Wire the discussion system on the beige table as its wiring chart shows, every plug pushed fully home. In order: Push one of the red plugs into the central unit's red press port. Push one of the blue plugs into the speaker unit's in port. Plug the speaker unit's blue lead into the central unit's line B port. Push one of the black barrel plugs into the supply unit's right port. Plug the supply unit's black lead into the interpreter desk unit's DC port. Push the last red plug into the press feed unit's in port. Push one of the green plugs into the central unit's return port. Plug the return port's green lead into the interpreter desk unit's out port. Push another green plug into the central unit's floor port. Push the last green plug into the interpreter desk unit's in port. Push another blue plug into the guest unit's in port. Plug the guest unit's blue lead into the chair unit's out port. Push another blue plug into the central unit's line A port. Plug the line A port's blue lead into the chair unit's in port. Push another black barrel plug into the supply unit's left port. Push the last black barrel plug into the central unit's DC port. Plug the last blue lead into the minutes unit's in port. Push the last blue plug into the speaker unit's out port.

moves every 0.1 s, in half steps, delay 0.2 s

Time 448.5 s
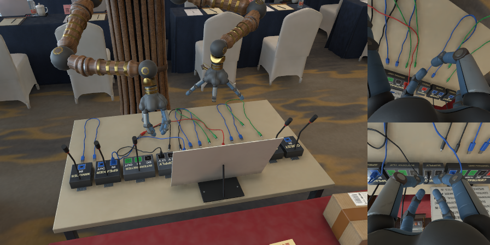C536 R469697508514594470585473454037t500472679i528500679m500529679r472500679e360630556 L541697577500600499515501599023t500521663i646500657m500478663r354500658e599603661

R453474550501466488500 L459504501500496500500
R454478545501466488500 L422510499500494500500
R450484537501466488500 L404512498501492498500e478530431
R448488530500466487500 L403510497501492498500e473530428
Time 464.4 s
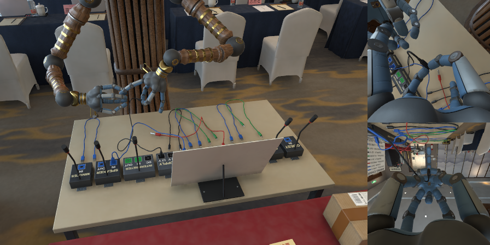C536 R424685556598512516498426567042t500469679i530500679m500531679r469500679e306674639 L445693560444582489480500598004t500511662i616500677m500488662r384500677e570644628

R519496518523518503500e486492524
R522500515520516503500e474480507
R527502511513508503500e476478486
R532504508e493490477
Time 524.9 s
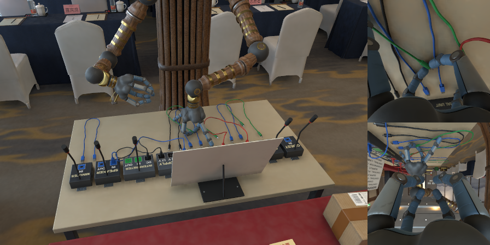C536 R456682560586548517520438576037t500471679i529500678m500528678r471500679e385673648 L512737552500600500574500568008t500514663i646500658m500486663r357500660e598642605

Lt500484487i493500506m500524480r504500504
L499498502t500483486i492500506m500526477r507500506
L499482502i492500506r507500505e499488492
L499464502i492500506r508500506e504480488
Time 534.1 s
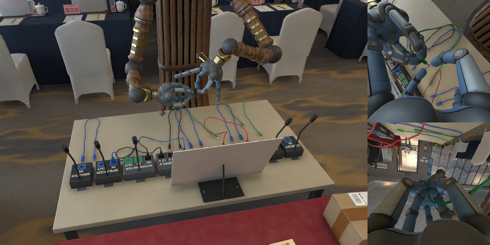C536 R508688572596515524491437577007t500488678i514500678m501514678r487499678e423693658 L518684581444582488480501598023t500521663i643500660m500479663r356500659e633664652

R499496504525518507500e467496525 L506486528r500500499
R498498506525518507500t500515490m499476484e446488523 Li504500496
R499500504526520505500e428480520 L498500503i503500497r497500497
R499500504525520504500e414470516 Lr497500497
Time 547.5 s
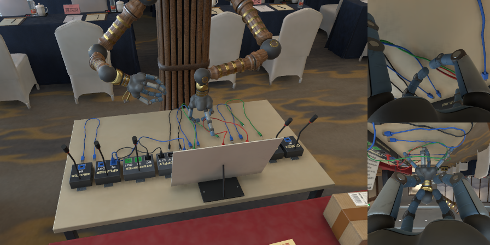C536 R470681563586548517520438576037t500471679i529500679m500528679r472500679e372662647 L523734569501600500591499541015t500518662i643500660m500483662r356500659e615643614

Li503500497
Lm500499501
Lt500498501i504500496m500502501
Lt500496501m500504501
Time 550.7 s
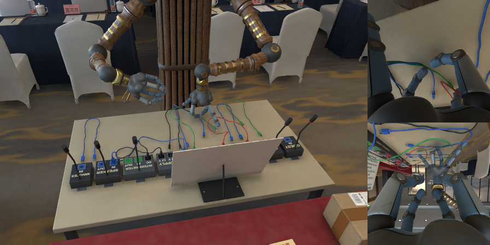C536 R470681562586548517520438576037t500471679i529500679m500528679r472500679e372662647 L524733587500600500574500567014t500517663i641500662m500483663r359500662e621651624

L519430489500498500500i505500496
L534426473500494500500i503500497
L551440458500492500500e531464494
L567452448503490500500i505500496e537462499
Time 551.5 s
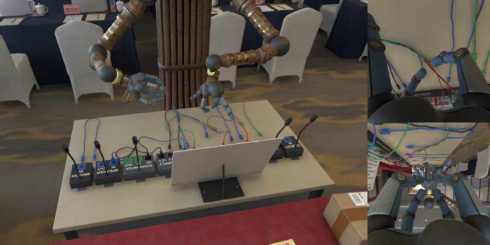C536 R470681562586548517520438576037t500471679i529500679m500528679r472500679e372662647 L541713572500600500567500574024t500522663i643500660m500478663r354500657e633639623

L548506462500494500500
L527508478
L509502495i504500497
hold
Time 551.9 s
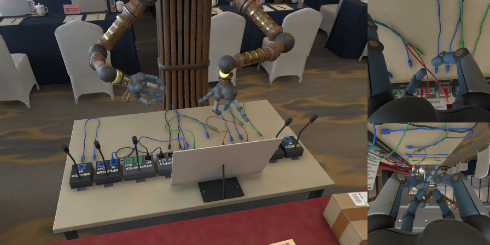C536 R470681562586548517520438576037t500471679i529500679m500528679r472500679e372662647 L552711562500600500563500578024t500522663i644500660m500478663r354500657e636637625

Li502500498
R502500504500500503500t500503500i498500500m500498500r503500500 L499498502t500498500m500503500
R505510507510504510500t500505500i495500500m500496500r505500500e489484489 L486494499500512500500t500498499i499500501m500503498r501500501
R509518512521510519500m500496500 L471490498500526500500t500495497i494500505m500509495r504500503
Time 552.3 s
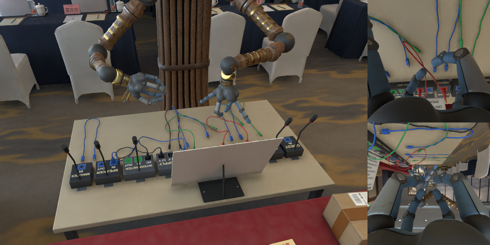C536 R470681563586548517520438576037t500471679i529500679m500528679r472500679e372662647 L553711561500600500563500578024t500522663i646500657m500478663r354500657e636637625

R509522515524514524500t500503499i495500498m500496498r505500498 L465488496500532500500t500499500i499500500m500501500r501500500
R508522516523514526500t500508497i489500495m500488495r512500495 L464490494500532500500t500497498i497500503m500505497r503500502
R509522515523514526500t500500501i499500500m500499500r500500501 L465492496499532502500t500501502i503500497m500497503r497500498e478480470
R510522516521516525500t500498501m500502502r497500502 L465496496499532502500t500499500i501500500m500501500r499500500
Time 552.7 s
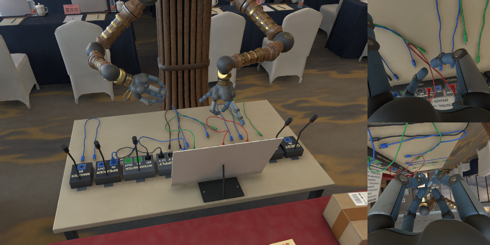C536 R472686565580558518535431563027t500477678i523500678m500523678r478500678e368657644 L547710560501600500577499564015t500518661i643500660m500484661r357500659e631633619

R510522516521518525500 L468500495500532500500t500501502i501500499m500497503r498500498
R509522515520518526500 L468504495500532500500i503500497
R509522515519518525500i501500501 L465506496499532502500
R509522515519518525500r499500500e494476469 L465506496499532502500r497500497
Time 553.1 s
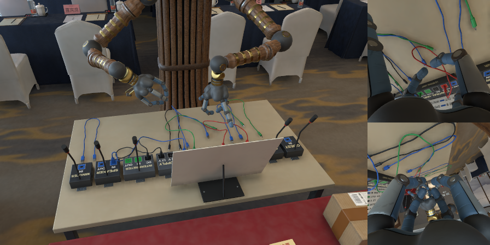C536 R473692568570568520555430545027t500476679i523500678m500523678r477500679e366652640 L539709559501600501590499543016t500518662i644500659m500483662r356500659e626630613

R510522516519520525500 L468506495500532500500m500499500r497500497
R510522516516520525500 L470504496500530500500r497500497
R510524516516520525500 L483502499499518502500
R509522515516522525500 Lr497500497
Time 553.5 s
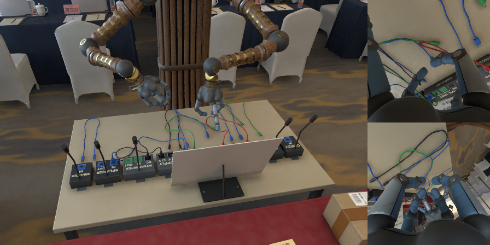C536 R474697570561577521572436528027t500476679i524500679m500523679r477500679e365649636 L532711557500600501598499522017t500519663i646500657m500482663r359500662e622629609

R512522514513522526500 Lr494500495
R512522514513522526500
R510522516513524526500 Lr495500496
R510524516510524526500 Lr497500497
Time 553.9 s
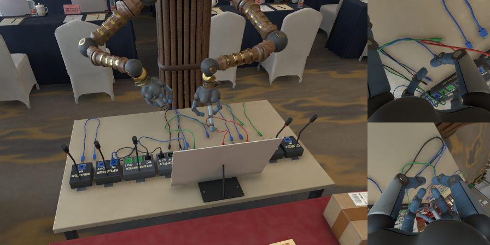C536 R476704573547586521587451505027t500476679i524500679m500523679r476500679e367646628 L530712557500600500599500514018t500519663i646500657m500481663r359500662e620629608

R509524515510524526500
R509520515509522525500
R507512511503514515500
hold
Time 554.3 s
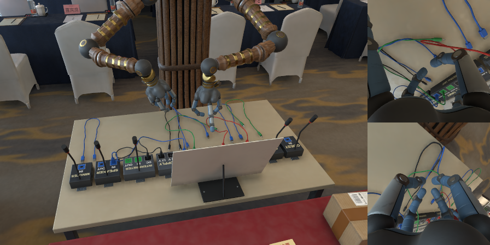C536 R477709576534592522594469484027t500476679i524500679m500523679r476500679e370646622 L530712557500600500599500514018t500519663i646500657m500481663r355500658e620629608

hold
hold
hold
hold
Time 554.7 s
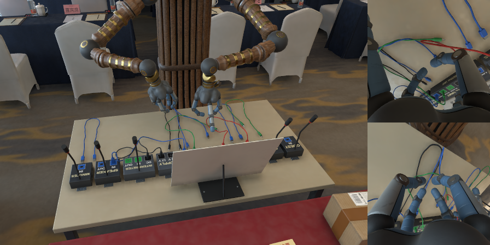C536 R478711577530593521594474480027t500476679i524500679m500523679r476500679e371646621 L530711557500600500599500514018t500519663i646500657m500481663r354500657e620629608

R504498501
hold
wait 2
R510528510 L502532497e490508497
R518554516 L502564494
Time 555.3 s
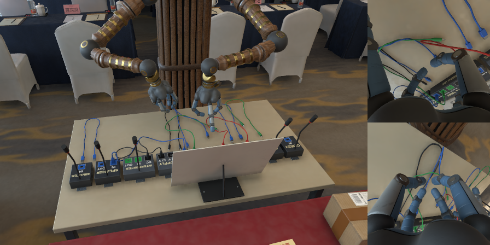C536 R478711577530593521594474480027t500476679i524500679m500523679r476500679e371646621 L530712557500600500599500514018t500519663i646500657m500481663r354500657e620629608

R521560519 L501574496
R520556516500500500500 L501570498
R518550516 L502562501
R514540514 L500552503
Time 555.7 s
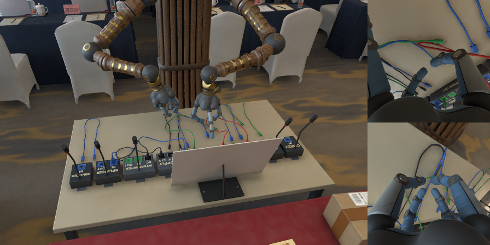C536 R481720579531593522594473480027t500476679i524500679m500523679r476500679e373650623 L530723556500600501599500514018t500519663i646500657m500481663r354500657e618633609

R510530510e510508497 L502542501e486514502
R508522509 L500534503
L502516501
hold
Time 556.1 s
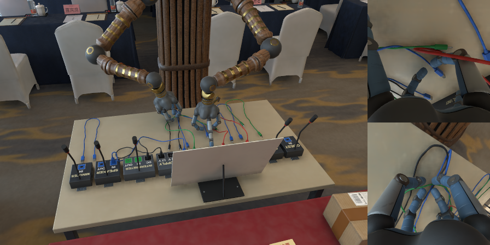C536 R484730582530593522594474480027t500476679i524500679m500523679r476500679e376654624 L530736555500600501599500514018t500519663i646500657m500481663r354500657e614639610

R502498501t500502500i497500500m500498500r503500500 L502500501t500498501m500502501
Rt500504500i495500500m500496500r505500500 Lt500496501m500504501
Rt500504500i495500500m500495500r505500500 Lt500496500m500504500
Rt500504500i494500500m500495500r505500500 Lt500495500m500505500
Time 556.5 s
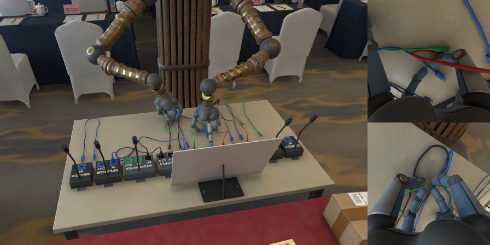C536 R485731582531593522594473480026t500477679i523500679m500523679r477500679e377655624 L530738555500600500599500514016t500518662i646500657m500482662r354500657e614639611

Rt500504500i494500500m500495500r505500500 Lt500495500m500505500
Rt500504500i494500500m500495500r506500500 Lt500496501
Rt500504500i494500499m500495500r506500499 Lt500496500m500504500
Rt500505500i493500499m500495500r506500499 Lt500496500m500505500
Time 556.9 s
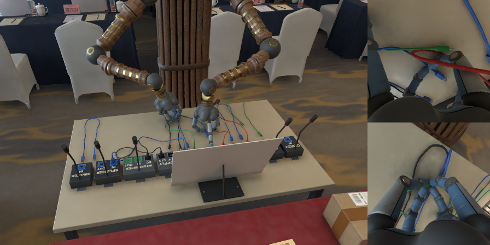C536 R485731582531593522594473480014t500483679i516500680m500517679r483500679e377655624 L530738555500600500599500514002t500510662i646500657m500488662r354500657e614639611

R500500503t500505500i493500499m500494500r507500499 Lt500495500
Rt500506500i493500499m500494500r507500499 Lt500499499m500502499
Rt500507499i491500500m501493499 Lt500494495i496500503m500509493r503500503
R502498501t500508498i491500499m501491500r503499498 Lt500489491i493500506m500517487r507500506
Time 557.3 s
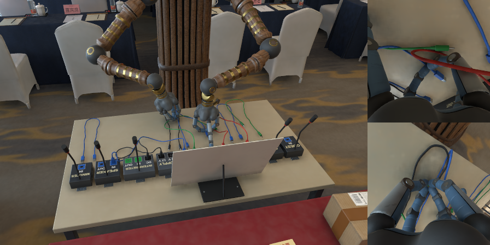C536 R485731582531593522594473480006t500486680i511500681m499512680r486501681e376655624 L530737555500600500599500514000t500508664i646500657m500490664r354500657e614639611

Rt500504498i491500498m501489499 Lt500486489i492500506m500521483r507500506
Rt500511494i485500493m501485491r516498492 Lt500488490i492500506m500519484r508500506
Rt500516491i477500487m501478484r523498488 Li492500506r508500506
Rt500515492i479501488m501481486r521499489 Li492500506r508500506
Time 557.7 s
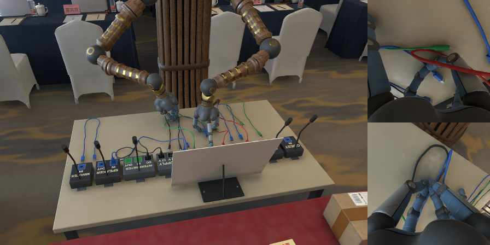C536 R485731582531593522594473480003t500487681i509500683m499511684r486502681e377655624 L530738555500600500599500514000t500506662i639500663m500492662r360500662e614640611

R499498502i478501488r520499489 Li492500505r508500506
R485494496500496500500t500514492m501480487r520499488 L503490502i492500505r508500506
R470490489500494500500i477500487m500479487r521499488 L502482504i492500505
R466488486500494500500t500515491i476500486m500478486r522499487 L500486503i492500505r508500505
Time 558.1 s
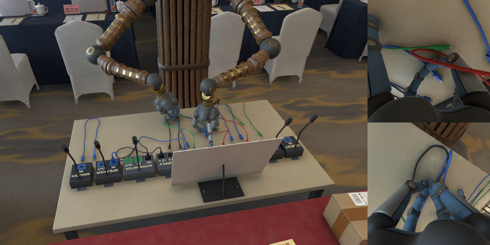C536 R484731582530593522595473481001t500489681i509500683m500510682r488501681e376654624 L530737555500600500599500514000t500506662i635500666m500492662r364500666e614639611

R464488487500494500500i475500486 Li492500505r506500504
R463490486500492500500t500516491m500477486 L502496501i492500505r505500503
R461490485500490500500i474500485m501477485r523499486 Li492500504r504500502
R460490483499488502500t500517490m501476484 Li492500504r502500501
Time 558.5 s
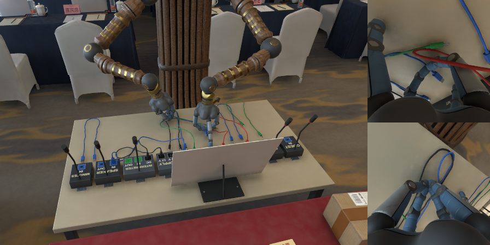C536 R477729579530593523595473485001t500489680i509500683m499510681r489501681e373651624 L530735556500600500599500514000t500506662i626500672m500492662r373500672e615639611

R456490481499486502500i473500484r524499485 Lr503500501
R456490481500486500500i472500484m501475484r525499485 Lr503500502
R456492478500486500500t500518489i470500482m501473483r526499483 L502500501498500499500r504500502
R457492477502486501500t500520488i469500481m501472481r528499482
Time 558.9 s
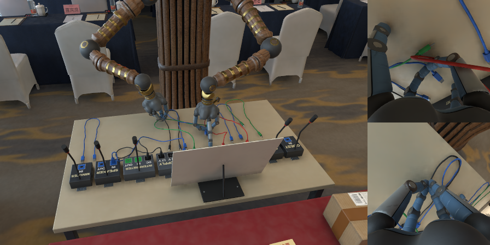C536 R466727574527593526596473495001t500490680i509500683m499510681r489501681e368645623 L530735556500600501599500514000t500506662i618500676m500492662r377500674e615638610

R459490475502484501500t500521487i467500479m500470480r529499481 Lr502500501
R458488472499482502500t500522486i465500477m500468478r531499479 Lr502500501
R460490471499482502500t500523485i464500475m501467476r532499477
R462490470499482502500i463500474m501466475r533499476
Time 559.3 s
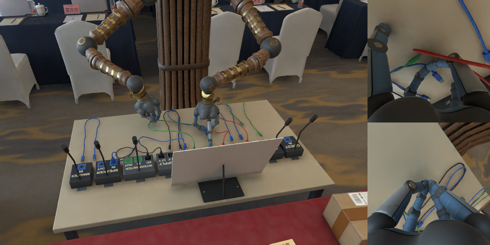C536 R456725569524593529596473507001t500490680i508500683m499510681r489501680e367640620 L530735555500600500599500514000t500506662i618500676m500492662r379500675e615638610

R464488469500480500500i463500475e504472470
R465488467500480500500e506470467
R466490468499482502500t500523485 Lr502500501
R480494484
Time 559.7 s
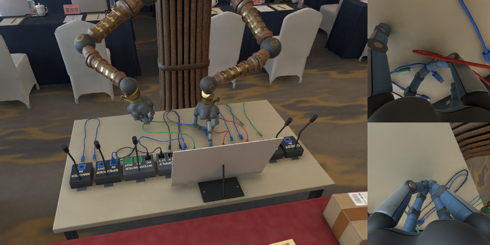C536 R448724563520593532594473519000t500490680i508500683m500510681r490501680e367636617 L530735555500600500599500514000t500506662i618500676m500492662r379500675e615638610

R492496497500496500500
hold
hold
Lr502500501
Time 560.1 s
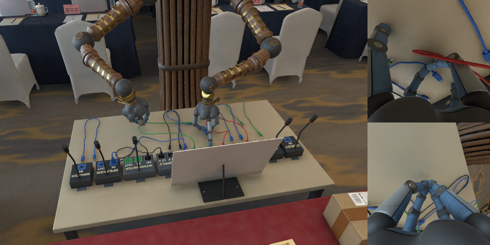C536 R443722558517593534592473527000t500490680i508500683m500510681r490501680e367633613 L530735555500600500599500514000t500506662i618500676m500492662r379500675e615638610

Rt500526482i458500470m500461471r537499472 L499498504t500486488i498500501m500521481
Rt500531477i451500461m500456463r543499464 L491486511500496500500t500484485m500525476
Rt500532477i450500460m500455462r544499463 L482474519500490500500t500483484i498500501m500526475
L475474526499482502500r502500500
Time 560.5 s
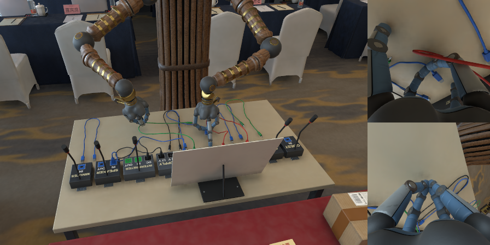C536 R443723558517593534592473527000t500490680i508500683m500510681r490501680e367633613 L530735556500600500599500514000t500506662i618500676m500492662r379500675e615638610

L472482532499478502500
Rt500531477 L473496535500474500500r502500501
L474510533500474500500i499500500r502500501
R502498501 L478522528500486500500e482518501
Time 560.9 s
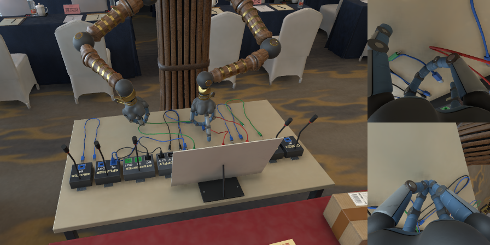C536 R443722558517593534592473527000t500491680i508500683m500510681r490501680e367633613 L524730561500600500596500529000t500506662i616500677m500492662r382500676e614641611

L485526519500496500500t500484485m500526476
L491516511t500490489i508500496m500519483r493500496
Lt500501496i513500493m500504494r481500489
L502500504t500509501i521500488m500493501r475500484
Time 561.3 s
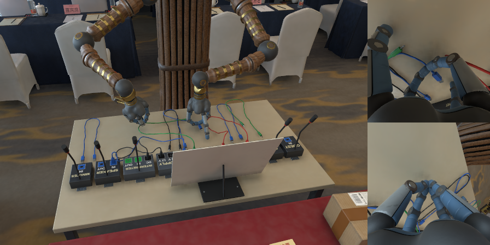C536 R443723558517593534592473527000t500491680i508500683m500510681r490501680e367633613 L519734566500600500592500538000t500506662i616500677m500492662r383500677e611644612

Lt500510502i521500487m500490502
Lt500508503i517500487m500490503r487500490
Lt500503501m500495501
Lm500499500
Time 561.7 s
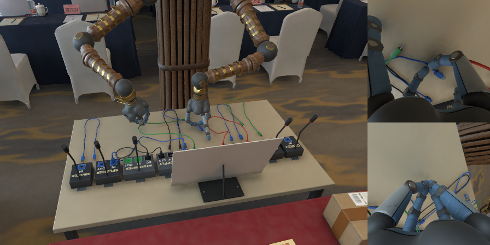C536 R443722558517593534592473527000t500491680i508500683m500510681r490501680e367633613 L519735567500600500592500538010t500516663i639500663m500486662r359500661e611644612

L502492501t500502500m500498500
L502462501t500504500m500496500
R504498501 L500430503
R522500495499492502500 L501422506
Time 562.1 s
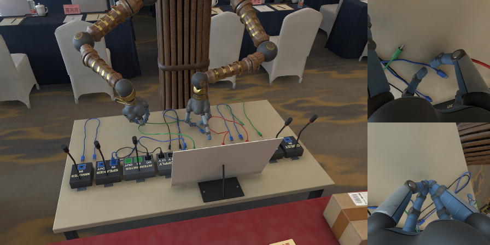C536 R443723558517593534592473527000t500491680i508500683m500510681r490501680e367633613 L519733567500600500593500538017t500518663i645500657m500482663r354500658e612643612

R543502488499482502500 L504432508500496500500e510470487
R551504484499476502500 L506448515501484498500
R551504484499476502500 L507464521501472498500
R550504486500478500500 L506476528500466500500
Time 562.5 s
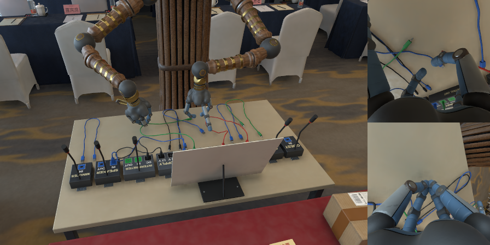C536 R449723556514593535590474536000t500491680i508500683m500510681r490501680e373632606 L520718568500600499591500541023t500521663i646500657m500479663r354500658e615638610

R550502486498478499500 L506482531500464500500
R548504484498478499500 L506484531500464500500
R547504486500480500500i451500461e550494453 L506486531500464500500
R530502491500488500500t500521484i466500476m501467474r532499475 L508488529500466500500e507516513
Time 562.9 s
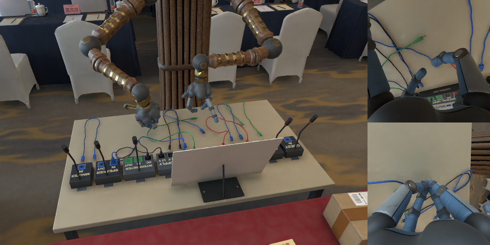C536 R460724552507593536582473551000t500491680i508500683m500510681r490501680e383633596 L521712573500600500577500563023t500521663i646500657m500479663r354500658e617642614

R511494496t500511493i485500490m501483489r517499490 L508488529502466501500e506514515
R499470492t500496498i505500495m500503497r497500498 L506490528502466501500
R497448485t500487500i514500496m500512498r489500499 L505494527501466498500
R497438485t500482499i517500497m500517499r481500498 L504500524501466498500
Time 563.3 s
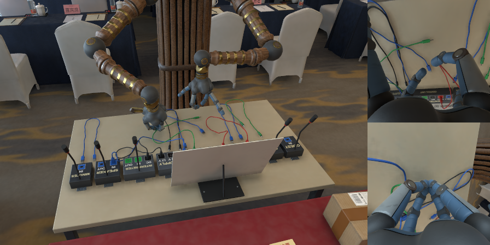C536 R465724549504593537578473557001t500489680i510500683m500510680r489500680e387630592 L522710579500600500557501582023t500521663i646500657m500479663r354500658e619646619

R495438491498500499500t500480499i516500500m500516501r480500498 L505504519500466500500
R492438501498498486500t500490500r488500500 L505504519500464500500
R484438513500496472500t500499500r497500501e450494537 L504502521500464500500e498520516
R479438524499496466500r502500501 L501504521500466500500e505502507
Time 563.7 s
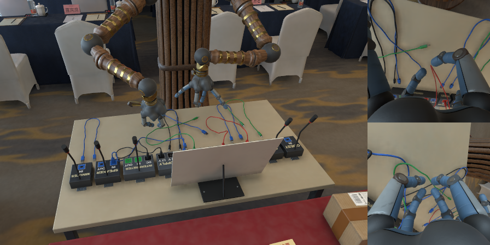C536 R464711546506593536577472558038t500469678i526500679m500526679r470500677e383626593 L523710584500600500533500594023t500521663i646500657m500479663r354500658e619652624

R478438528497498465500t500503500r503500501 L502504520500466500500e508492499
R482442529496498463500 L504504521500466500500e508500503
R485448529494496462500 L507504521500466500500e508500503
R487456526494496462500 L505502519500466500500e507492501
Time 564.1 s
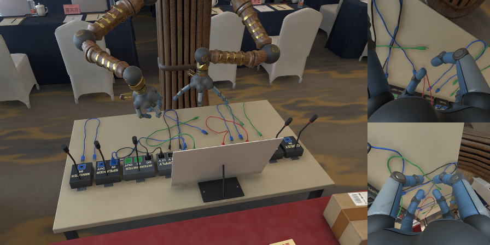C536 R460699550526590535568458560039t500470678i529500679m500529679r470500679e372626603 L523711587500600500509500600023t500521663i646500657m500479663r354500658e620653625

R491464521493498464500 L505504519500466500500e503500505
R496476518493500464500 L505504519500466500500e499516514
R499484514493500464500 L504504518500468500500e501510511
R500486513492498465500 L503502512500480500500e502498501
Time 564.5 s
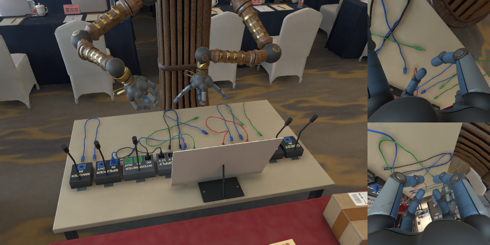C536 R458688556552580530551443565038t500471678i529500679m500529679r471500679e362636623 L524712592500600500479500598023t500521663i646500657m500479663r354500658e622654627

R500486513489500466500
R500488513489502466500
R500486513488502467500 L500498503
R500486513486502466500
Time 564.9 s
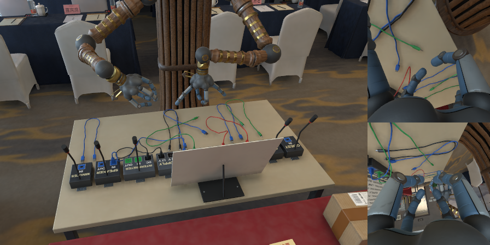C536 R458684558572566524534437570038t500471678i529500679m500529679r471500679e364648637 L525713594500600500467500594023t500521663i646500657m500479663r354500658e622654628

R500488513486502469500
R501492508492502481500
hold
hold
